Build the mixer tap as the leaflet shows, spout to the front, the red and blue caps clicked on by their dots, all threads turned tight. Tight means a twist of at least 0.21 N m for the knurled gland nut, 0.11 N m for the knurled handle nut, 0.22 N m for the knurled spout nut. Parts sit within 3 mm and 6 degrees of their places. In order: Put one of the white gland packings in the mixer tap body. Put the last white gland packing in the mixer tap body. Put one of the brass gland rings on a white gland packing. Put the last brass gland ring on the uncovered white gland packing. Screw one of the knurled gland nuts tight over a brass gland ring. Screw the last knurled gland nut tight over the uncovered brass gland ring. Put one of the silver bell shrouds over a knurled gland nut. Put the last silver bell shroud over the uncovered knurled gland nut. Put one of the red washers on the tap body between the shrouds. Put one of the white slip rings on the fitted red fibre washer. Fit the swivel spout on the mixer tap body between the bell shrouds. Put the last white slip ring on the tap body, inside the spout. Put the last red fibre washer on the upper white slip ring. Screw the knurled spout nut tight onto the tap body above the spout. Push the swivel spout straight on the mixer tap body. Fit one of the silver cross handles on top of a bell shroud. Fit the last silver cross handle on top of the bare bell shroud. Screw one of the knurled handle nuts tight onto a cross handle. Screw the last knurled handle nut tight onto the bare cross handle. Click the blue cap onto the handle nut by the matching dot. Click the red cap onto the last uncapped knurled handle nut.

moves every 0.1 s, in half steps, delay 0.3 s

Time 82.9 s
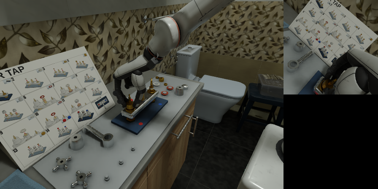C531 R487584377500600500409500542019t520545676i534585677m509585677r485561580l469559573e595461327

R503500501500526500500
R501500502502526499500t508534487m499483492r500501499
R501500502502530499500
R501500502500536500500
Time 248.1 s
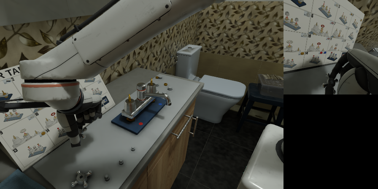C531 R452589347499600500483500598010t524543655i526586657m509564589r486562580l469559572e558477317

R562460576501498497500
R564464575502498499500
R564468575502498499500
R565470574502498499500
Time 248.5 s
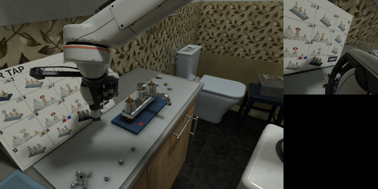C531 R464579363499600500481500598010t524543655i526586657m509564589r486562580l469559572e570469323

R568472575502498499500
R570474574502498499500
R572478573
R573482572502498499500
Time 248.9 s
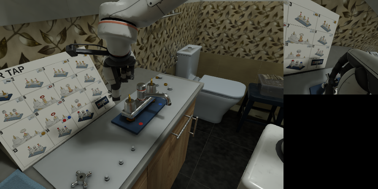C531 R477573380499600500479500598010t524543655i526586657m509564589r486562580l469559572e583464326

R575488572
R572494566502498499500
R568500557
R559504548502498499500
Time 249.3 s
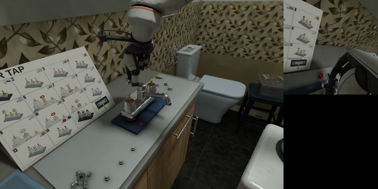C531 R490569394500600500477500597010t524543655i526586657m509564589r486562580l469559572e591462327

R544510538
R530510527
R517508516503500501500
R508504507
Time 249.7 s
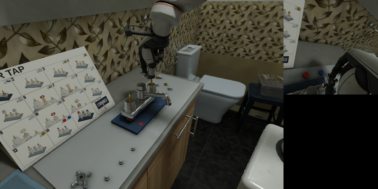C531 R506570408500600500475500597010t524543655i526586657m509564589r486562580l469559572e598460327

hold
hold
hold
hold
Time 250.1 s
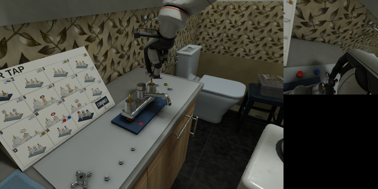C531 R509572411499600500475499597010t524543655i526586657m509564589r486562580l469559572e598460327

hold
R502500499
hold
hold
R502498499
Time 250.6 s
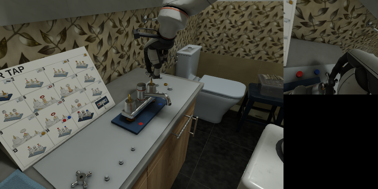C531 R509572411499600501475499597010t524543655i526586657m509564589r486562580l469559572e598460327

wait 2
R503502496
R502506495
R503510496
R502514499
R502516499
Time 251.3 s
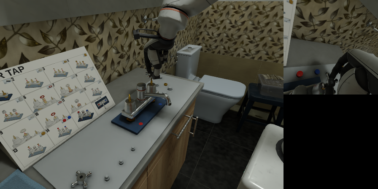C531 R509573411500600501475499597010t524543655i526586657m509564589r486562580l469559572e598460327

R502516499
R503510501
R501504502
R502500499
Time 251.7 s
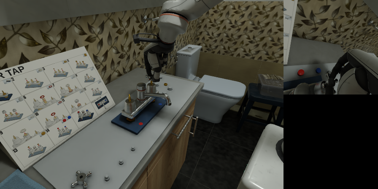C531 R509576410500600501475499597010t524543655i526586657m509564589r486562580l469559572e596461328

hold
R504500498
R504500498
R504500500
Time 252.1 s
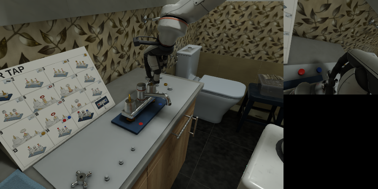C531 R509578411499600501475499597010t524543655i526586657m509564589r486562580l469559572e596461329

R504500503500502500500
R501508502
R499514498
R501514497
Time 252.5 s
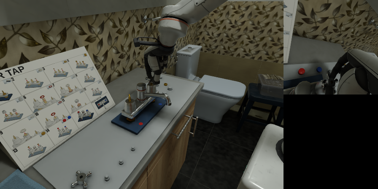C531 R509578410500600501475499597010t524543655i526586657m509564589r486562580l469559572e596461329

R502508499
hold
hold
Rt501506498i501493497
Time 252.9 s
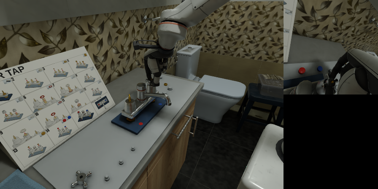C531 R509581410500600501476499597010t524543655i526586657m509564589r486562580l469559572e594461330

R502498499t500502499i500498499
Rt500499500i500501500
Rt500499500i500501500
Rt500498500i500501500
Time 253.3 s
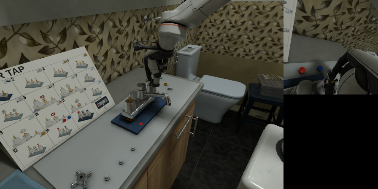C531 R509581410500600501476499597011t524543655i525586657m509564589r486562580l469559572e594461330

R503496501t500498500i500502500
R502486499t499494500i499507500m500499502r500499502l500499502
R501474497t499491501i498512499m500499508r500500505
R496462488t499494500i498509499m500499508r500499506l500499506
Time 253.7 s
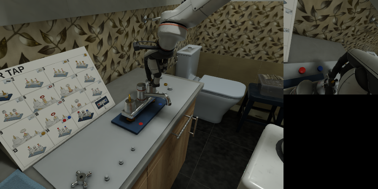C531 R509581410500600501476499597014t524541655i525588657m509564589r486562580l469559572e595461330

R487456475t500498500m500500509r500495506l502496506
R469462453m500500508r500496506l501498508
R451472435t500501500r500498506
R444484426m499500504r500501505l500501504
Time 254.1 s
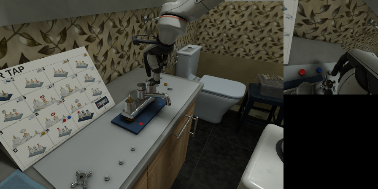C531 R507574408499600501476499597026t523533655i523599656m509562598r486559586l469557578e598460327

R442492418r500500503l501500502
R443498415r500500502
R445502416497498499500l501500501
R446510413
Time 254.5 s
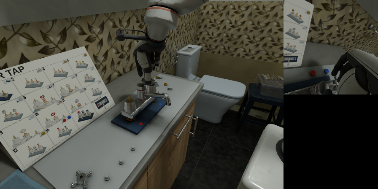C531 R497570395500600502476498597025t523534655i523599656m509562605r486557592l469556583e596460325

R449514414
R453518414
R456520415
R456524415
